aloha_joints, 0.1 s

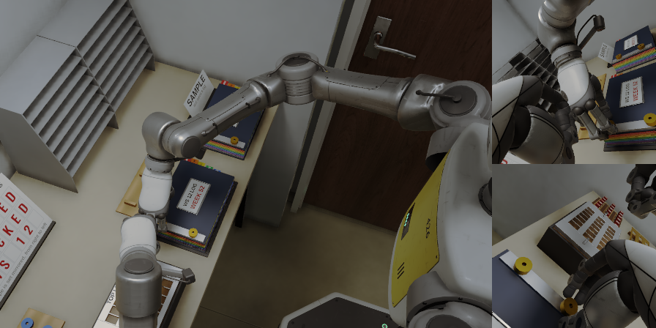R joints 60 33 -60 88 90 -63 -42, 637 -14 69, 1 -1 -100, -13 99 -1, 23, tips 15 31 134, 26 69 135, 7 70 135, -11 45 62. L joints 82 62 -110 106 -12 -1 98, 618 89 161, 13 -23 -96, -49 83 -27, 0, tips 25 -67 94, 24 -57 110, 6 -43 69, -11 -41 63. Torso joints 776. Base. Camera 346 483 1128, 12 -56 -82, -95 -31 8
[1.434, 1.079, -1.911, 1.855, -0.211, -0.015, 1.717, 0.00, 0.025, -0.067, 0.094, 0.024, -0.057, 0.110, 0.006, -0.043, 0.069, -0.011, -0.041, 0.063, 1.039, 0.575, -1.050, 1.533, 1.568, -1.103, -0.736, 0.22, 0.015, 0.031, 0.134, 0.026, 0.069, 0.135, 0.007, 0.070, 0.135, -0.011, 0.045, 0.062, 0.776, 0.000, 0.000, 0.000]

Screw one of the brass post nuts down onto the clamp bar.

[1.432, 1.080, -1.909, 1.856, -0.211, -0.014, 1.717, 0.00, 0.023, -0.063, 0.104, 0.023, -0.050, 0.075, 0.006, -0.043, 0.069, -0.011, -0.041, 0.063, 1.148, 0.434, -1.039, 1.226, 1.800, -1.431, -1.350, 0.23, 0.015, 0.031, 0.134, 0.026, 0.070, 0.135, 0.007, 0.070, 0.135, -0.011, 0.044, 0.068, 0.776, 0.000, 0.000, 0.000]
